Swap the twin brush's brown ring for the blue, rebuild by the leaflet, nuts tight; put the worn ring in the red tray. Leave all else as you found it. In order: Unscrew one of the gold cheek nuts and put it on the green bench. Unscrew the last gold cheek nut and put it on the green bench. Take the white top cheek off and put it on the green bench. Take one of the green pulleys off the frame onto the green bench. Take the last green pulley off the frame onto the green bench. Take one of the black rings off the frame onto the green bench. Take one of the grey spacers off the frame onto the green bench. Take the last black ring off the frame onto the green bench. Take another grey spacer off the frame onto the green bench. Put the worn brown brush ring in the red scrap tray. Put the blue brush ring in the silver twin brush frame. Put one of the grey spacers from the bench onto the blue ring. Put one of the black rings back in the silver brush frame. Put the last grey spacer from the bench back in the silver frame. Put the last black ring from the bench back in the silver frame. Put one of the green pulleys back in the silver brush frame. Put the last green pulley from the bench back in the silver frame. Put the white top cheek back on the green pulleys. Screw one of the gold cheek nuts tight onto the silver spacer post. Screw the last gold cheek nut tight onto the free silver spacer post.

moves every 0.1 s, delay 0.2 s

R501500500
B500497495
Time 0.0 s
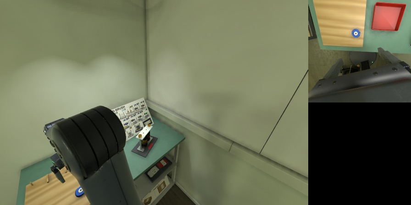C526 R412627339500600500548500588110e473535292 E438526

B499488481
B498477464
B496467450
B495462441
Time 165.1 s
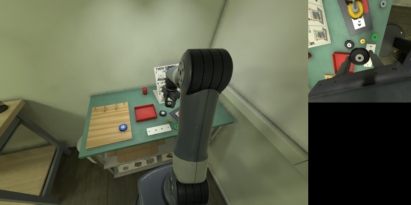C546 R519642377501600500557500418057e525536308 E484546

R450531477
R451531477
R452530477
R454528478
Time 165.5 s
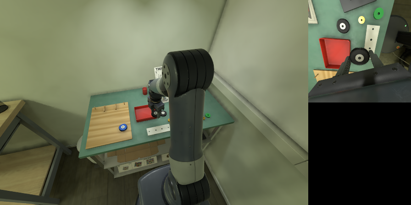C546 R498655368501600500557500418057e515538310 E484546

R458527480
R466526485
R475527489
R486528493
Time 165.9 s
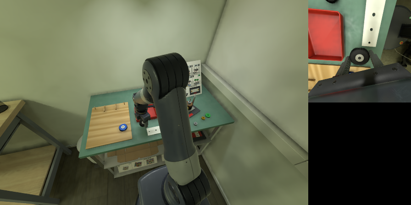C546 R479667359500600500557500418057e504542314 E484546

R494526497
R499520499500501500500
R501512500
R501505500
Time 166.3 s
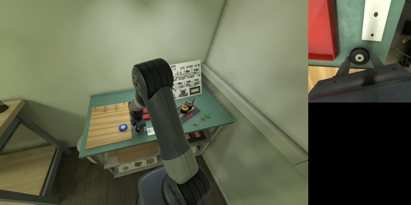C546 R475679358500600500557500418057e498548320 E484546

hold
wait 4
R502500499
hold
hold
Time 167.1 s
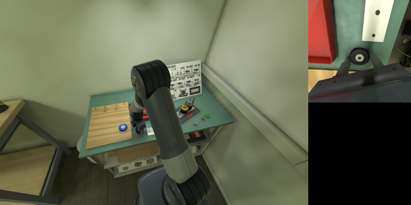C546 R475680358500600500557500418057e497549320 E484546

hold
R501500500500500500515
hold
hold
hold
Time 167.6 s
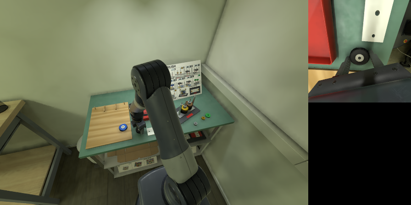C546 R475680358500600500557500418066e497549321 E484546

hold
hold
R501493499
R501485500
R504473501
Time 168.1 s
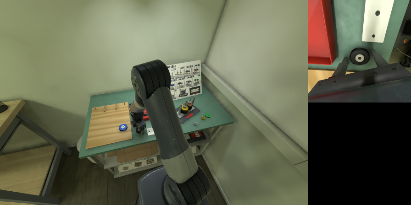C546 R475679358500600500557500418072e498549320 E484546

R510465504
R523464510
R536466517500500500470
R544469521
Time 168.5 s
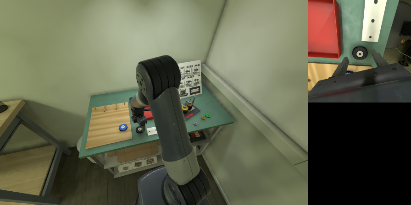C546 R481666360500600500557500418072e505541313 E484546

R547471522
R549471522
R548471522
R549471523
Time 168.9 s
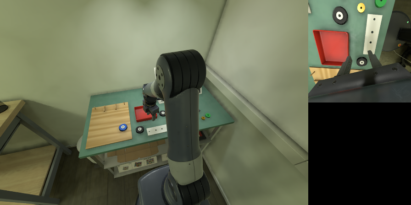C546 R500652369500600500557500418042e517537309 E484546

R548472523
R549474524
R550478524500499500500
R552483524
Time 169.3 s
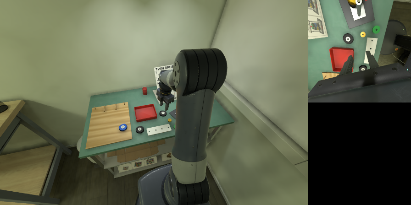C546 R522640380500600500557500418042e526536309 E484546

R553488525
R553494525
R553498524
R549500523
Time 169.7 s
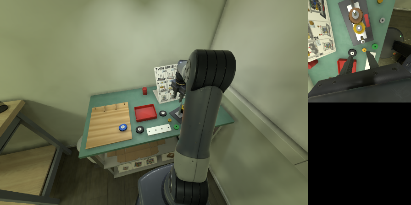C546 R545634390499600500557500418042e534540315 E484546

R542501520
R531505514
R523509510
R512510505
